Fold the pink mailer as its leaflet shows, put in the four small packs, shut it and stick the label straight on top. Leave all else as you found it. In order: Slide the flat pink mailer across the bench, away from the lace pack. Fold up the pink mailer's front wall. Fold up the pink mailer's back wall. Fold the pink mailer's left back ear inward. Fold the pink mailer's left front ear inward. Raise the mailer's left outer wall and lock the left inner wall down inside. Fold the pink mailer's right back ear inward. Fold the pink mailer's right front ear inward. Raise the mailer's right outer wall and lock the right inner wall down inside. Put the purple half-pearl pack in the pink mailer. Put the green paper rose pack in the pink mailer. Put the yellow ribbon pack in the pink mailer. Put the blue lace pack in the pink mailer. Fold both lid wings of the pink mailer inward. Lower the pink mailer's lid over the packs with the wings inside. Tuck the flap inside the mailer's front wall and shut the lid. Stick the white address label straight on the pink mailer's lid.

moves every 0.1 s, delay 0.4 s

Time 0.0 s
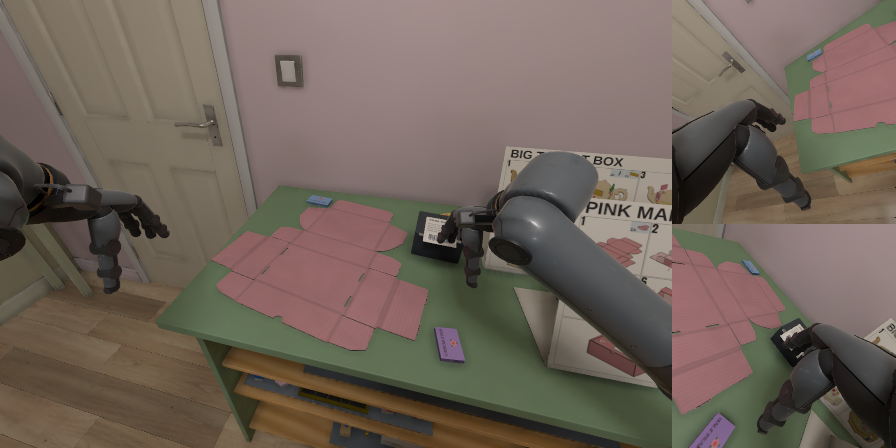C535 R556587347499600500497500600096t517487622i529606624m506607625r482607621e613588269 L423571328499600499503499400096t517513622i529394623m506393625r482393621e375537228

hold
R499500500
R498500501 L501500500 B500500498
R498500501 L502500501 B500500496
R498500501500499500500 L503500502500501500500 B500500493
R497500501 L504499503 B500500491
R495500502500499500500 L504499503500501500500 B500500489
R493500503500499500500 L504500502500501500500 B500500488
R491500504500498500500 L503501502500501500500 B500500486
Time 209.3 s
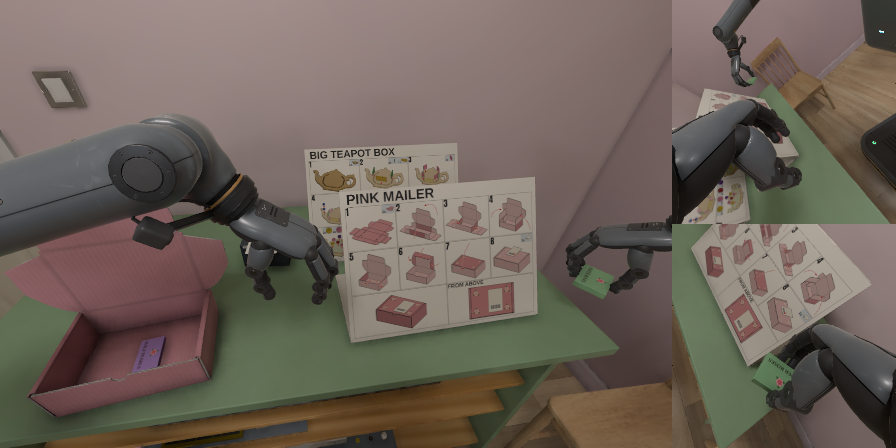C535 R624598346499600500433499574044t517515624i526575625m506575624r485575621e624537247 L484576315500600499400500498050t517486623i527420625m506419624r484420621e385545277

B432498520
B431498520
B431498520
B432498519
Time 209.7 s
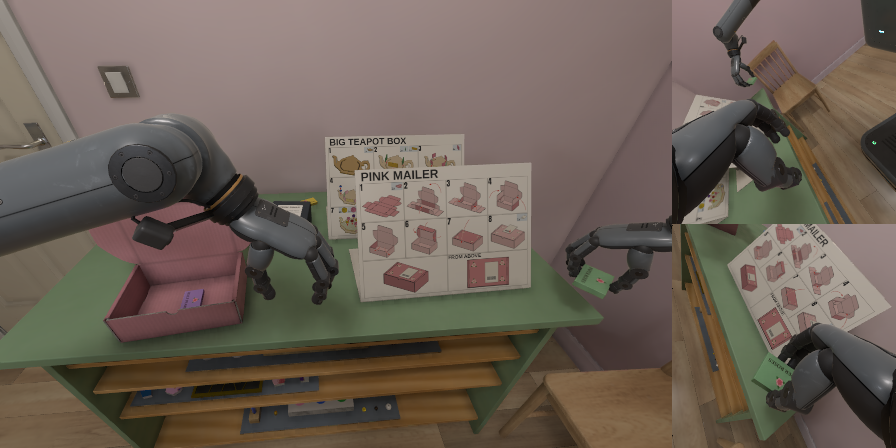C535 R624598346499600500433499574044t517515624i526575625m506575624r485575621e624537248 L484576316500600499400500498050t517486623i527420625m506419624r484420621e385545279

B435498519
B438499518
B443499516
R501501501 B448499515
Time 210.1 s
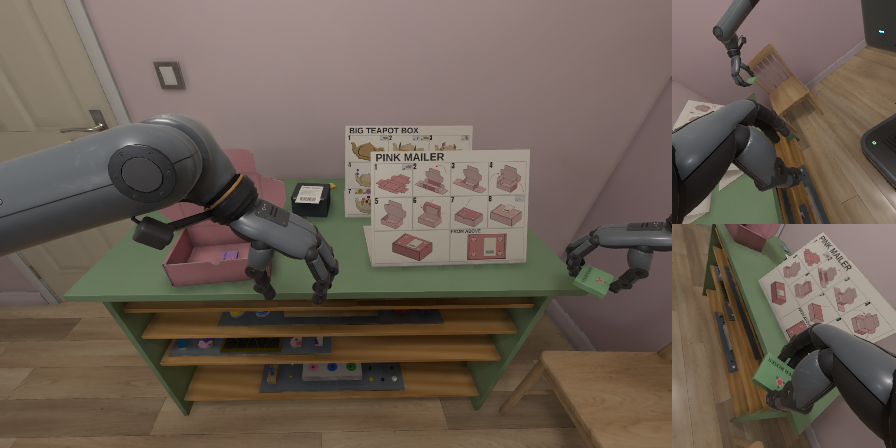C535 R624597346499600501433499574044t517515624i526575625m506575624r485575621e624536248 L484576316500600500400500498050t517486623i527420625m506419624r484420621e385545279

B455499514
B461499511
B469499508
R500501501 B477499506
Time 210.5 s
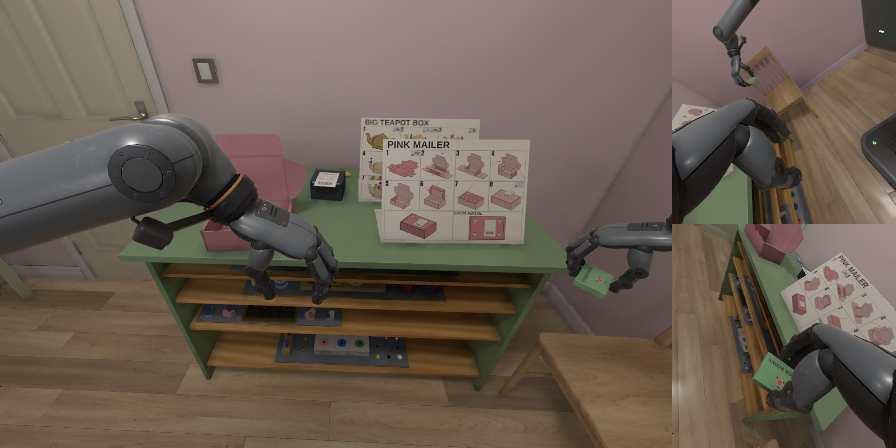C535 R624597346499600501433499574044t517515624i526575625m506575624r485575621e624536245 L484576316500600500400500498050t517486623i527420625m506419624r484420621e385545274

B485500503
Rt499511499 B493500501
B501500505
B507500515
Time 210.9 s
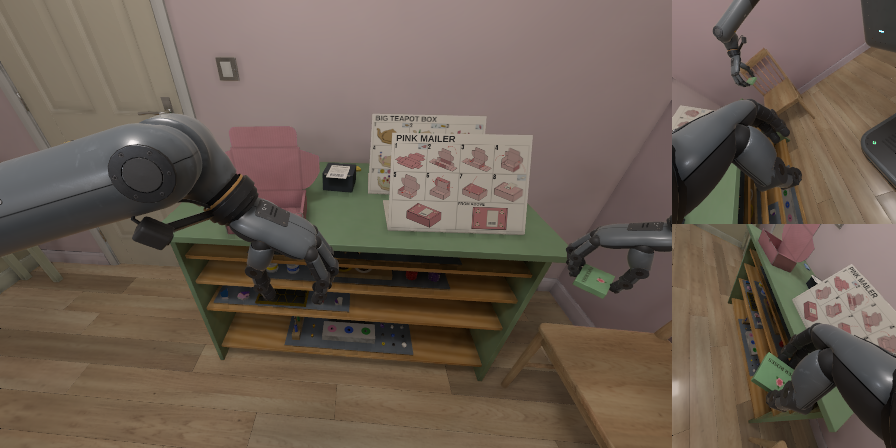C535 R624597346499600501433499574044t517515624i526575625m506575624r485575621e624536246 L484576316500600500400500498050t517486623i527420625m506419624r484420621e385545275

B512500528
R498500502 B517500541
L498500501 B522501552
R498500502 B526501560
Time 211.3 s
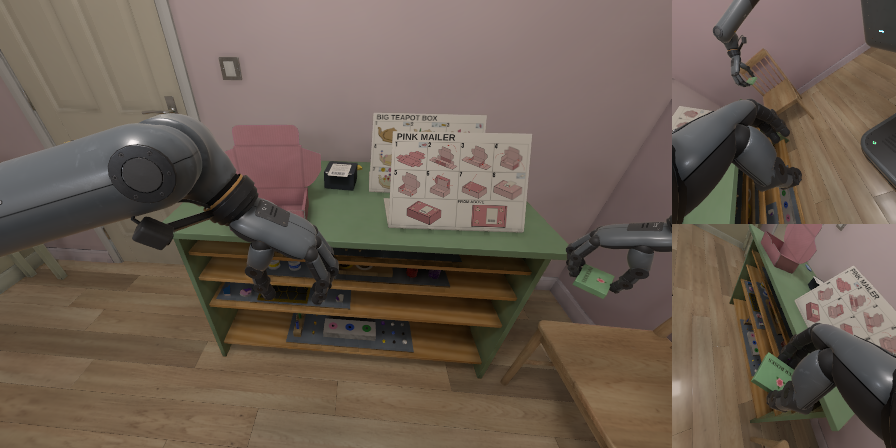C535 R624598346499600501433498574044t517515624i526575625m506575624r485575621e624536245 L484576316500600500400500498050t517486623i527420625m506419624r484420621e385545275

L498501501 B530502566
R499500501t501511499m500498500 B533502572
B534502577
B535503578
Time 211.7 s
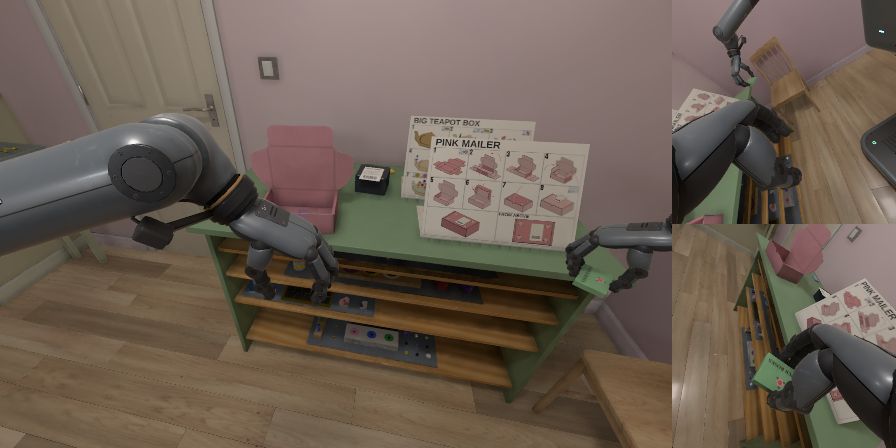C535 R623598346499600501433498575044t516515624i526575625m506575624r485575621e624536241 L484576316500600500400500498050t517486623i527420625m506419624r484420621e386545276

B536503580
B535503577
B533503573
B532503569
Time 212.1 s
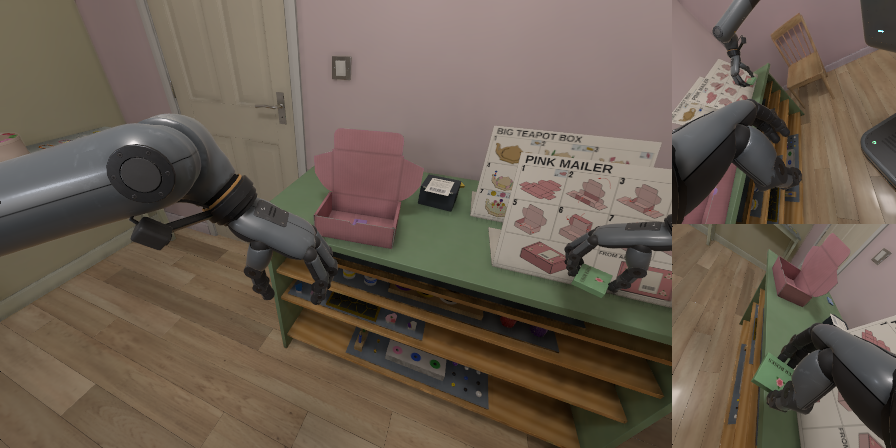C535 R623598347499600501433499574044t517515624i526575625m506576625r485575621e625537239 L484576316500600499400500498050t517486623i527420625m506419624r484420621e386545275

B529502561
B525502551
B521501543
R501499497 B516501533
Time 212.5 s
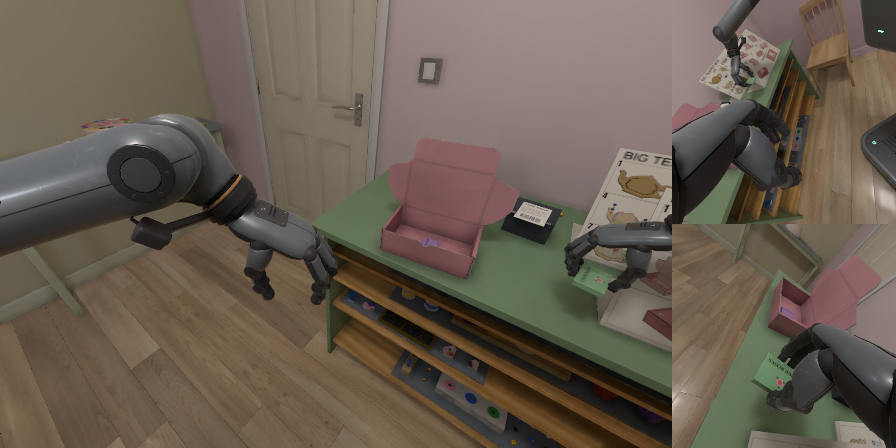C535 R623598347499600500433499574044t517515624i526575625m506576625r485575621e625537240 L484576316500600499400500498050t517486623i527420625m506419624r484420621e386545275

L501499498 B511501522
R501499498 B505501511
R502499498t502511499m500497499 L502499499
hold
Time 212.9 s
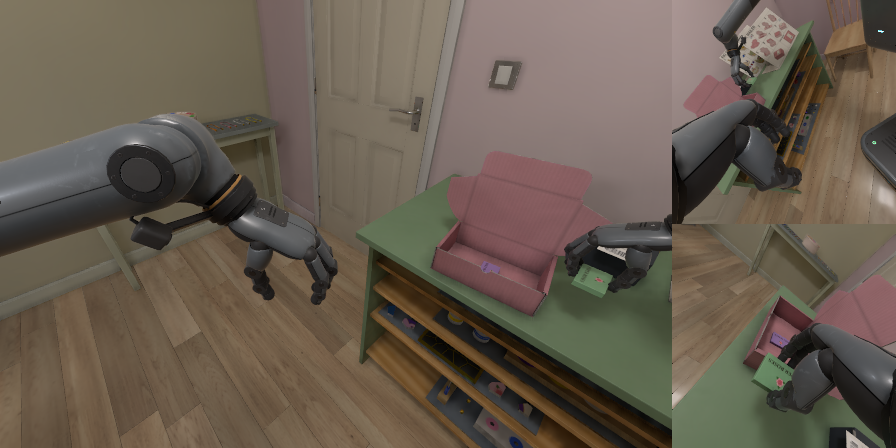C535 R623598346499600500433499574044t517515624i526575625m506576625r485575621e624537242 L484576316500600499400500498050t517486623i527420625m506419624r484420621e385545274

hold
hold
hold
L499500500
